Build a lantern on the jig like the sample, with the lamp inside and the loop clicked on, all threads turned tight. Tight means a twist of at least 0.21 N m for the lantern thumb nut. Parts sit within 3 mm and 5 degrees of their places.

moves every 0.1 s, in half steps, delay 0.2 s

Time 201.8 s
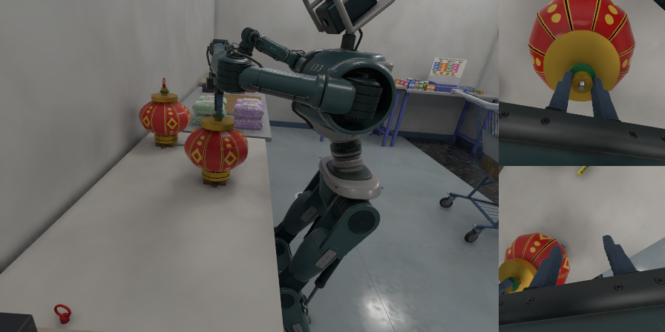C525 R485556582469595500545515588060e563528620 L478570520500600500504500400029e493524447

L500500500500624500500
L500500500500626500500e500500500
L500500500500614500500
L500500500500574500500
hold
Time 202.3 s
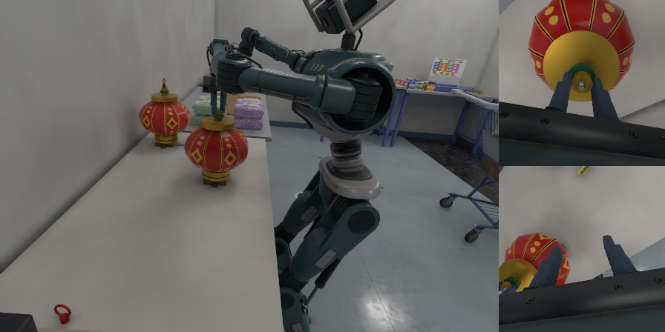C525 R485555582469595500545515588060e563528620 L478571520500600500414500450029e493525447

hold
L500500500500500500500
L500500500500500500510
L500500500500500500508
hold
hold
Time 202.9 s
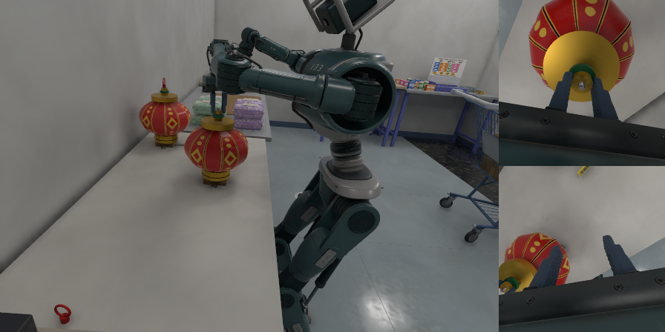C525 R485556582469595500545515588060e563528620 L478571520500600500408500461035e493525447

L500500500500492500500
L500500500500452500500e501492497
L500500500500406500500
L499500498500382500500
L500500500500376500500
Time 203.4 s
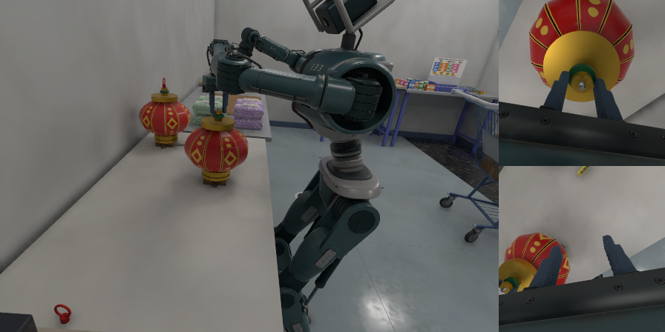C525 R485556582469595500545515588060e563529620 L478571520500600500419500442037e493524447

L500500500500376500500e500498500
L500500500500376500500
L500500500500376500500
L500500500500378500500e501494497
L500500500500376500500
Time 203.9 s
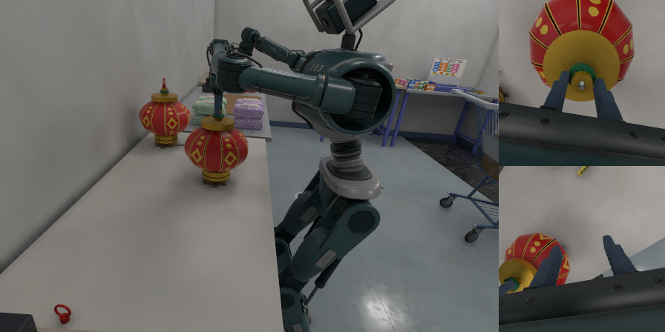C525 R485555582469595500545515588060e563529620 L478571520500600500516500401037e493525447

L500500500500378500500
L500500500500376500500
L500500500500378500500e500496500
L500500500500378500500
L500500500500376500500e501494497
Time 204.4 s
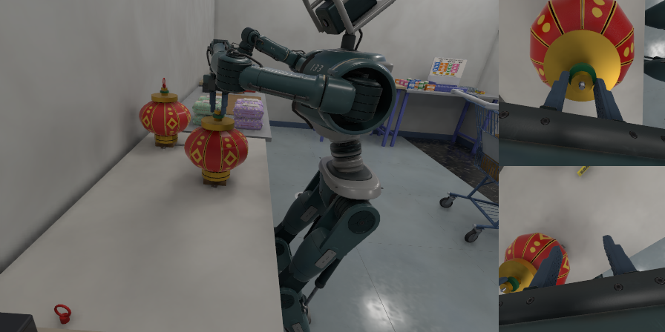C525 R485555582469595500545515588060e563528620 L478571520500600500598500480037e493524447

L500500500500376500500
L500500500500376500500e501494497
L500500500502376499500
L500500500502376499500
L500500500500378500500e501492502
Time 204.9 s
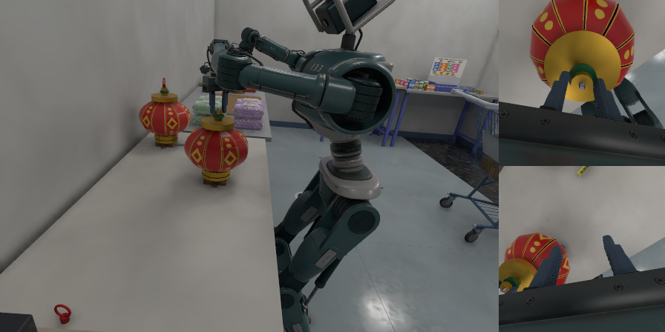C525 R485555582469595500545515588060e563528620 L478571520499600500569500572037e493523446

L500500500499376498500
L500500500500378500500
L500500500500376500500e501496497
L500500500500376500500
L500500500500376500500e502488499
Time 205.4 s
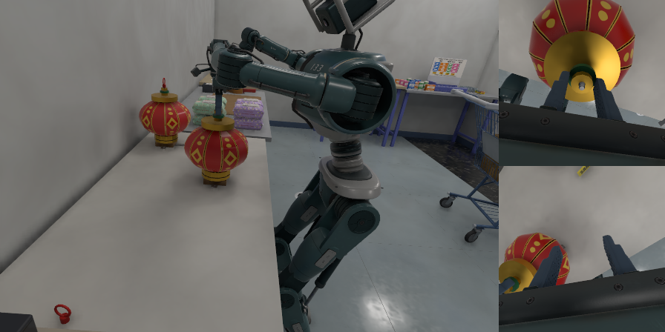C525 R485556582469595500545515588060e563528620 L478571520500600500457500590037e493521447

L500500500500376500500
L500498500500386500482
L500500500502426499500
L500500500
L500500500500494500500
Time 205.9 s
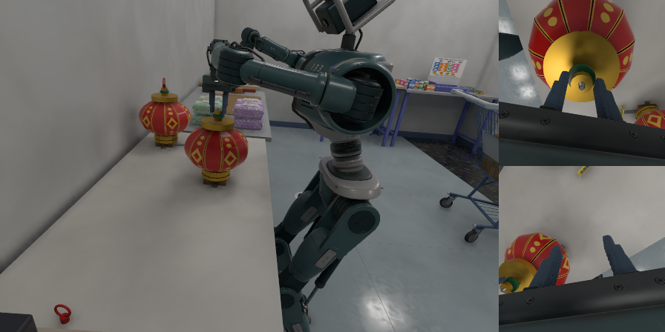C525 R485556582469595500545515588060e563529620 L478571520500600500402500518030e494520446

L500500500500508500500
L500500500500550500500
L500500500500594500500e500502500
L500500500500618500500
L500500500500622500500
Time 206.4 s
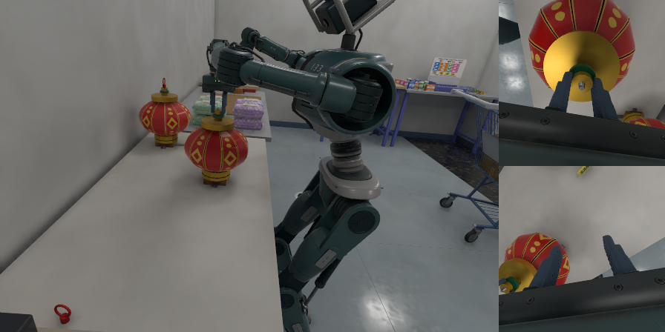C525 R485556582469595500545515588060e563529620 L478571520500600500406500535029e494520446

L500500500500622500500e500504500
L500500500500622500500
L500500500500624500500
L500500500500624500500e500502500
L500500500501624502500
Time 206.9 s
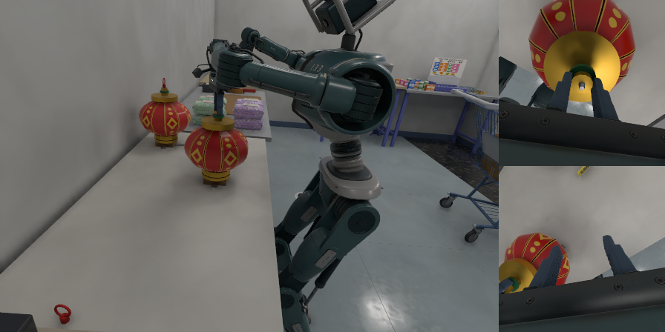C525 R485556582469595500545515588060e563529620 L478571520500600500499500600029e493522447

L500500500500626500500
L500500500500624500500
L500500500500622500500e500500500
L500500500500624500500
L500500500500624500500
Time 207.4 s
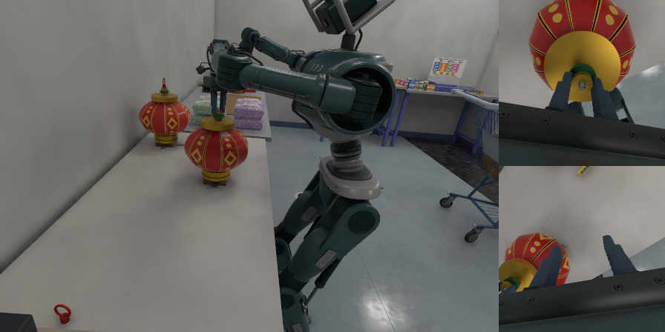C525 R485556582469595500545515588060e563529620 L478571520500600500583500555029e493523447

L500500500500624500500
L500500500500624500500e500502500
L500500500500624500500
L500502500500624500500
L500502500500624500500e500498500
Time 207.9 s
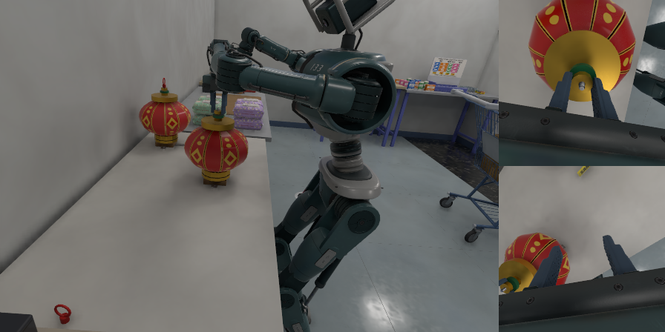C525 R485556582469595500545515588060e563529620 L478571520500600500587500450029e493524447

L500502500500622500500
L500502500500624500500
L500502500500624500500
L500502500500624500500e500498500
L500502500500622500500
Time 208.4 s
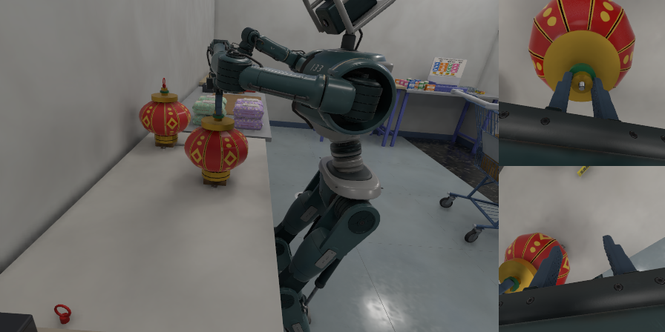C525 R485556582469595500545515588060e563529620 L478571520500600500482500402029e493525447

L500502500500624500500
L500500500500616500500
L500500500500576500500
hold
hold
